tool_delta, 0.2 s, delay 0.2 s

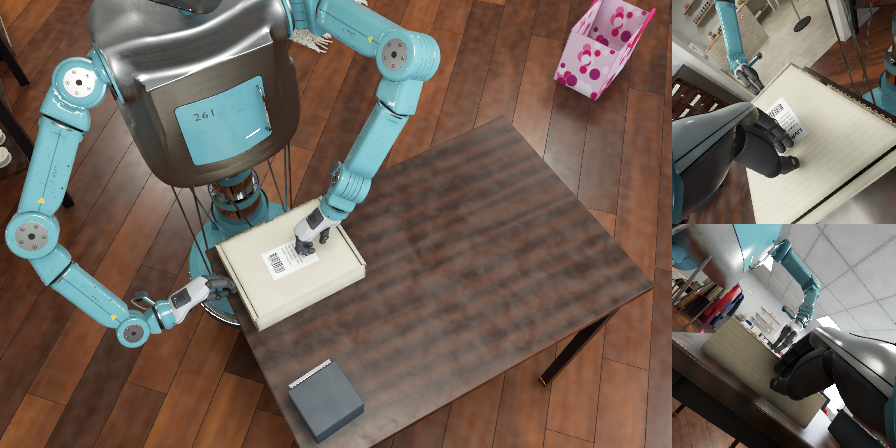R -280 1286 603, 65 68 34, 60 -73 33, 9, tips 15 35 124, 21 59 126, 4 59 126. L -76 1255 705, 9 99 5, 88 -10 46, 15, tips 15 -31 125, 21 -60 125, 4 -62 125. Base. Camera 1334, -2 86 52, 100 2 0

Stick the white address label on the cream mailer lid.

R500500501500500500501t500500500i500500500m500499499 L522498503499500500502t500500500i500497502m500500500 B500500500
